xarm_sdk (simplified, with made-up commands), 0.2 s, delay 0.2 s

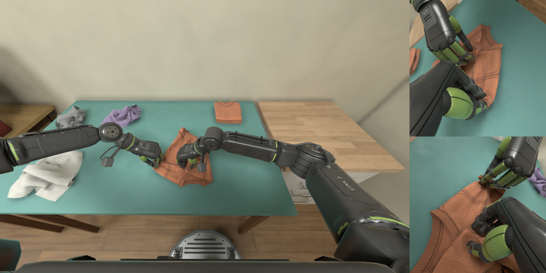R 412 78 828, 0 0 -100, 20 98 0, 21, tips 15 29 124, 21 65 126, 4 65 126, -12 65 122, -28 67 109. L 410 218 841, -1 0 -100, -9 100 0, 0, tips 14 -36 125, 21 -51 126, 4 -49 126, -13 -47 122, -27 -49 109. Base. Head 0 48. Camera 102 2 1370, 67 0 -74, 0 -100 0
right.set_servo_cartesian([411.8, 78.2, 827.7, 180.0, 0.2, 168.3])
right.set_gripper_position(188)
right.move_thumb(15.2, 28.5, 124.4)
right.move_index(21.2, 64.7, 125.7)
right.move_middle(3.8, 64.7, 125.6)
right.move_ring(-12.4, 64.9, 121.7)
right.move_little(-27.6, 66.8, 109.0)
left.set_servo_cartesian([410.2, 218.4, 841.3, 179.7, -0.6, -175.0])
left.set_gripper_position(0)
left.move_thumb(14.2, -36.0, 125.4)
left.move_index(20.8, -50.7, 125.8)
left.move_middle(3.7, -48.8, 126.3)
left.move_ring(-12.7, -47.4, 121.9)
left.move_little(-27.1, -49.3, 108.9)
base.move(0.0, 0.0, 0.0)
head.move(0.1, 47.9)

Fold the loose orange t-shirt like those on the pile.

right.set_servo_cartesian([411.8, 80.6, 827.5, 180.0, 0.2, 168.4])
right.set_gripper_position(186)
right.move_thumb(15.2, 28.7, 124.4)
right.move_index(21.2, 64.5, 125.7)
right.move_middle(3.9, 64.4, 125.6)
right.move_ring(-12.8, 65.2, 122.0)
right.move_little(-27.9, 66.5, 109.7)
left.set_servo_cartesian([410.1, 233.5, 838.9, 179.7, -0.7, -175.0])
left.move_thumb(16.9, -58.5, 117.5)
left.move_index(20.1, -38.2, 120.9)
left.move_middle(4.1, -42.5, 122.2)
left.move_ring(-12.7, -47.8, 121.8)
left.move_little(-27.1, -49.2, 108.9)
base.move(-0.1, 0.0, 0.0)
head.move(0.3, 47.9)
